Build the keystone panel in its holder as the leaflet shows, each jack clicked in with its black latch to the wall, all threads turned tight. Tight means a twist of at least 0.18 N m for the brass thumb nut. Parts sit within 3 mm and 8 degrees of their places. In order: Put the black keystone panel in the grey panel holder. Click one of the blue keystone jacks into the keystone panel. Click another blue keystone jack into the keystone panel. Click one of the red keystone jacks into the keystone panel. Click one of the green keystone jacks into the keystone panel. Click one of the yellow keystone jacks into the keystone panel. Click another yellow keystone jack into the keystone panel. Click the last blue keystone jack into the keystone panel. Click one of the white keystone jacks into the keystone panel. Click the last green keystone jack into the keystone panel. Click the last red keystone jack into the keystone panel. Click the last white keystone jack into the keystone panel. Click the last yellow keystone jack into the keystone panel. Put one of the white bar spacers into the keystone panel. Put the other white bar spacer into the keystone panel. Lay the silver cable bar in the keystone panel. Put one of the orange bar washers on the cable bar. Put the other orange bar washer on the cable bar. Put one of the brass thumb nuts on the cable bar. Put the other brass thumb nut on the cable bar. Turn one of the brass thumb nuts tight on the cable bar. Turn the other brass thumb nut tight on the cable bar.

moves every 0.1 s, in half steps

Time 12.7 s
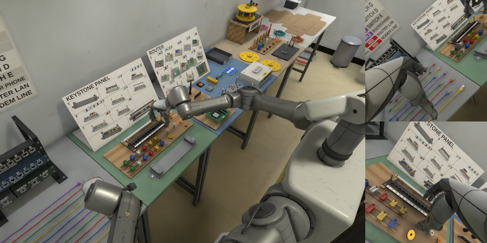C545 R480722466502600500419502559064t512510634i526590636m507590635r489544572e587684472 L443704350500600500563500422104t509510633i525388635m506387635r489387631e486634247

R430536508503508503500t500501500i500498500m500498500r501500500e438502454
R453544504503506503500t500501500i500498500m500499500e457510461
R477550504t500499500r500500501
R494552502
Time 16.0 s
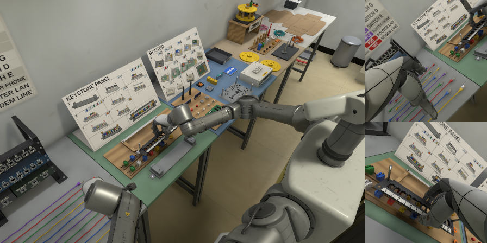C545 R488733451499600501422499563038t514522634i525577635m507577635r489546560e589694468 L443704350501600500563500422104t509510633i525388635m506387635r489387631e486634247

R581502431t502529492e537530502
R573500438t502529492e530528498
R563502447t502529492e523524496
R548508460t502529492e517520495
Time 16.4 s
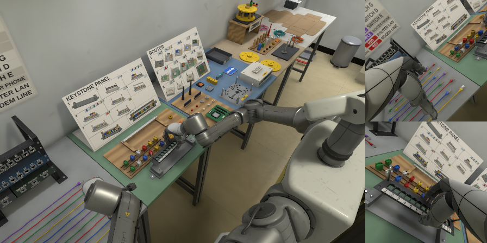C545 R502733439500600501422499563038t514522634i525577635m507577635r489546560e597700468 L443704350501600500563500422104t509510633i525388635m506387635r489387631e486634247

R533516474t502529492e512516495
R518518487t502529492e507512496
R509518495t502529492e504508496
Rt502529492
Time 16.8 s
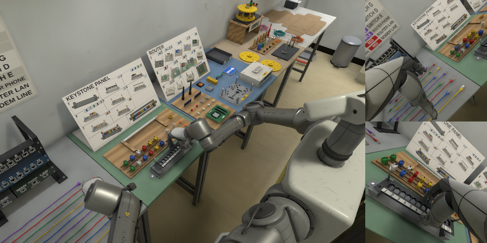C545 R505737436500600500422500563038t514522634i525577635m507577635r489546560e599703467 L443704350501600500563500422104t509510633i525388635m506387635r489387631e486634247

Rt502529492
Rt502529492
Rt502529492
R501498501t502529492
R500502503496500504500t502529492
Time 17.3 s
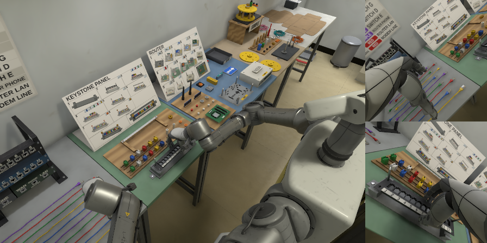C545 R504737437500600500422500563038t514522634i525577635m507577635r489546560e599703467 L443704350501600500563500422104t509510633i525388635m506387635r489387631e486634247

R500506503494502508500t502529492
R503508503t502529492
R504508502t502529492
R503508500t502529492
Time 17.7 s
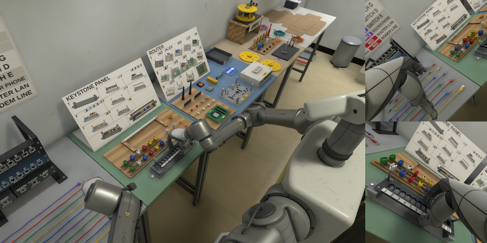C545 R504740437497600498423499564038t514522634i525577635m507577635r489546560e601705467 L443704350501600500563500422104t509510633i525388635m506387635r489387631e486634247

R501508499t501529492
R503506500t501529492
R503504500t501529492
Rt501529492
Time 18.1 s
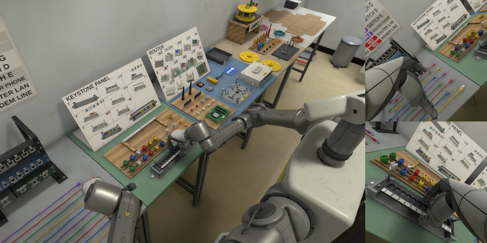C545 R504741437497600498423499564038t514522634i525577635m507577635r489546560e602706466 L443704350501600500563500422104t509510633i525388635m506387635r489387631e486634247

R503500500t501529492
Rt501529492
Rt501529492
Rt501529492
Rt501529492
R503502500t501522495i499488498m499491498
Rt500508499i500496499m500497499
Rt500499500i500501500m500501500
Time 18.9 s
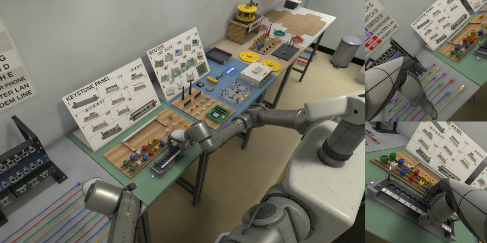C545 R504741437497600498423499564040t514522634i526578636m507578635r489546560e602706466 L443704350500600500563500422104t509510633i525388635m506387635r489387631e486634247

hold
Ri500501500
Rt500499500m500501500
Rt500498500i500503500m500503500
Rt499494500i500506500m500507500r500499503
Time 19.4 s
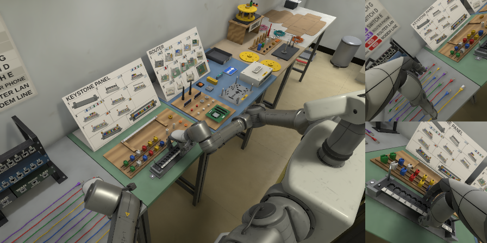C545 R504742437497600498423499564044t513519634i526580636m507580635r489546560e602706466 L443704350501600500563500422104t509510633i525388635m506387635r489387631e486634247

Ri500507500m500507500r500498506
Rr500497507
Rt500499500r500499506
Rr500500505
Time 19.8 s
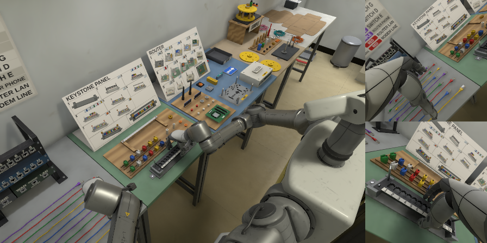C545 R504742437497600498423499564056t513514634i526586636m507587635r489543568e602706466 L443704350501600500563500422104t509510633i525388635m506387635r489387631e486634247

R503496500r500500503
R503488500r500500502
R503478500
R503464500
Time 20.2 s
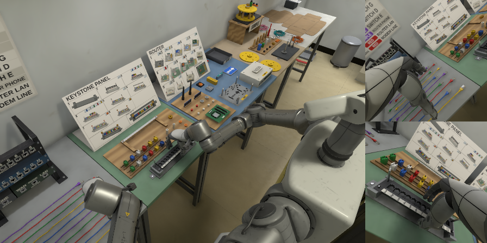C545 R504740437497600498423499564056t513514634i526586636m507587635r489544571e601705466 L443704350501600500563500422104t509510633i525388635m506387635r489387631e486634247

R503452500e485476510
R503450500
R503456500
R501470499
